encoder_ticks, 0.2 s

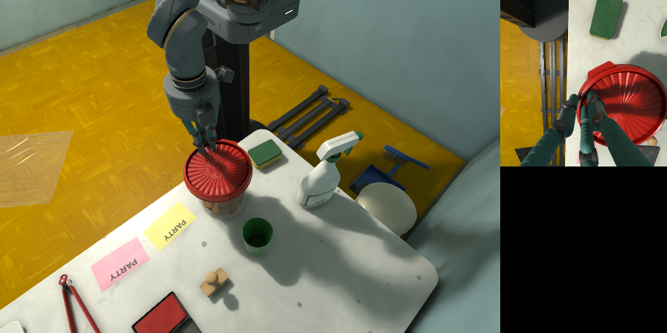R joints 35 26 27 119 -12 41 -27, 336 -367 182, -2 1 -100, 69 72 0, 18. Torso joints 773. Camera 711 -557 710, -40 36 -84, 67 74 0
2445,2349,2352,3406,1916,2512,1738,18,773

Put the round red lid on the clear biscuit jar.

2445,2353,2356,3413,1927,2493,1734,0,773
